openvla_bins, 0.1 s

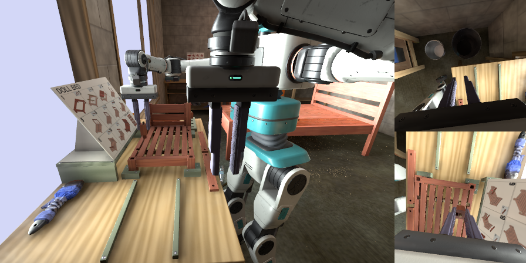R -221 -20 752, 0 93 38, -100 3 -7, 25. L 48 60 322, -1 93 36, -100 3 -9, 24. Base. Camera 425, 1 -93 -36

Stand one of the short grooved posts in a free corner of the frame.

122 140 115 128 128 128 1 128 128 128 128 128 128 47 128 128 128
